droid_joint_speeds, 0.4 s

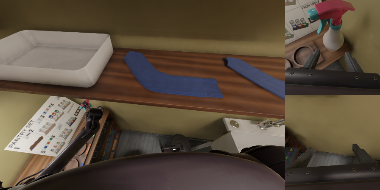R joints -23 52 -72 113 65 -21 31, 254 -201 938, 78 0 -62, 0 -100 0, 104. L joints 0 34 -32 101 32 -70 48, 502 317 983, 48 41 -78, 64 -77 0, 66. Torso joints 945. Base. Head -7 53. Camera 127 -9 1649, 60 -7 -80, -12 -99 0

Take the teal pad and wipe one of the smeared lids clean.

[-0.01, -0.02, -0.01, 0.00, 0.02, 0.01, -0.03, 0.06, -0.03, 0.00, 0.03, 0.01, -0.01, 0.01, 0.00, 0.48, 0.000, -0.015, 0.023, 0.067, 0.00, 0.00]
